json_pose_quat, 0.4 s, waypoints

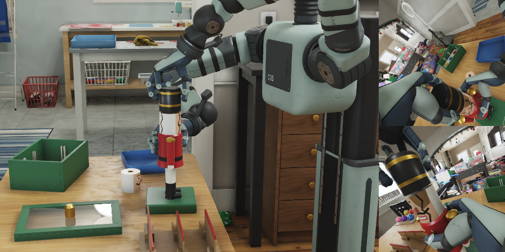R 464 101 158, 26 93 -25, 96 -27 1, 50, tips 13 8 105, 18 71 105, 4 72 106, -11 72 102. L 463 99 271, -1 1 -100, -81 59 1, 54, tips 12 -6 104, 20 -72 105, 5 -73 105, -8 -34 52. Base. Camera 839 1337 530, -31 -92 -25, -95 32 0
{"right": {"position": [0.464, 0.101, 0.158], "rotation": [0.368, -0.628, -0.480, -0.490], "gripper": 0.050, "thumb": [0.013, 0.008, 0.105], "index": [0.018, 0.071, 0.105], "middle": [0.004, 0.072, 0.106], "ring": [-0.011, 0.072, 0.102]}, "left": {"position": [0.463, 0.099, 0.271], "rotation": [0.002, 0.455, -0.890, -0.005], "gripper": 0.054, "thumb": [0.012, -0.006, 0.104], "index": [0.020, -0.072, 0.105], "middle": [0.005, -0.073, 0.105], "ring": [-0.008, -0.034, 0.052]}, "base": [0.000, 0.000, 0.000]}

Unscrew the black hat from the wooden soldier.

{"right": {"rotation": [0.369, -0.627, -0.479, -0.490], "gripper": 0.036, "thumb": [0.016, 0.041, 0.097], "index": [0.017, 0.053, 0.102], "middle": [0.004, 0.061, 0.104], "ring": [-0.011, 0.067, 0.102]}, "left": {"position": [0.463, 0.099, 0.272], "rotation": [0.002, -0.016, -1.000, -0.004], "middle": [0.004, -0.073, 0.105], "ring": [-0.008, -0.034, 0.055]}}
